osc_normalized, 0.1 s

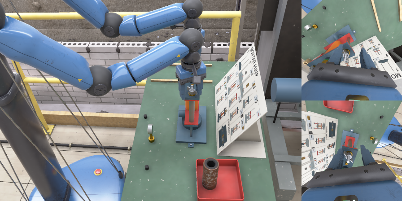R 603 -54 286, 0 0 -100, -95 -30 0, 54. L 627 153 286, 1 -1 -100, 73 68 0, 54. Base. Camera 521 -893 1048, -6 73 -68, 100 1 -8

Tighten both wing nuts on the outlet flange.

[0.000, 0.000, 0.000, 0.000, 0.000, 0.000, -0.14, 0.000, 0.000, 0.000, 0.000, 0.000, 0.000, -0.14, 0.000, 0.000, 0.000]
